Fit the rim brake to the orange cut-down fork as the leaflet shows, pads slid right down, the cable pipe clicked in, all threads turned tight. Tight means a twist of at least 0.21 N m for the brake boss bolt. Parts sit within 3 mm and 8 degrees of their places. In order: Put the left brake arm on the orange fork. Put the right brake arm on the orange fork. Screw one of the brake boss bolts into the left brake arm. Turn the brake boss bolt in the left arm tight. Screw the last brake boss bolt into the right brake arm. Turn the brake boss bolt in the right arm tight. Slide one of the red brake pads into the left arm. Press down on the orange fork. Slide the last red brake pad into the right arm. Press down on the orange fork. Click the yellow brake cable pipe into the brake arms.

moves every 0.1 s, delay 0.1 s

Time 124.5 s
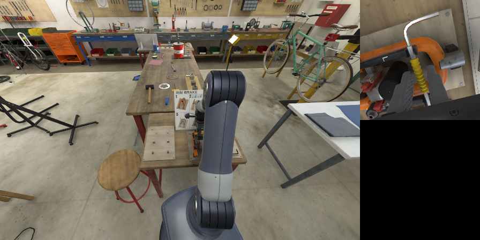C545 R531660381501600501494499600023e529541322

R501472486499500501540
R502473477499500500540
R502477471500500500540
R502480469500500500536
R502484472
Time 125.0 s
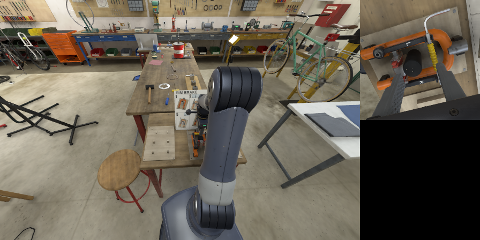C545 R532646373500600501494499600053e529533308

R501489480
R501494490
R500498497
hold
hold
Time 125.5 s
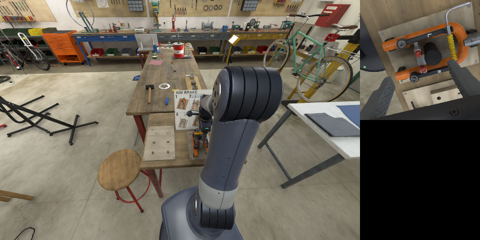C545 R532641364500600501494499600080e529530298

hold
hold
hold
hold
hold
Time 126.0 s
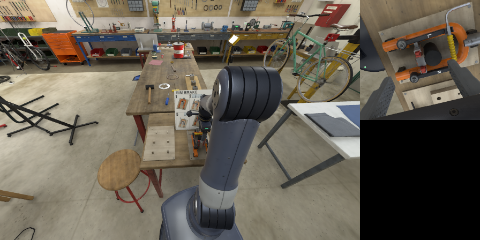C545 R532641364500600500494500600080e529530298

hold
hold
hold
hold
hold
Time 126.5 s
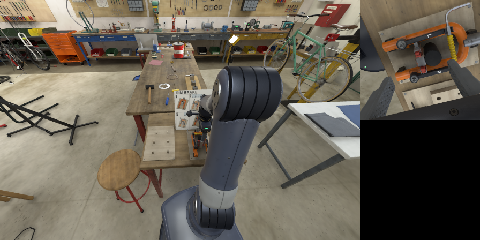C545 R532641364500600500494500600080e529530298

done
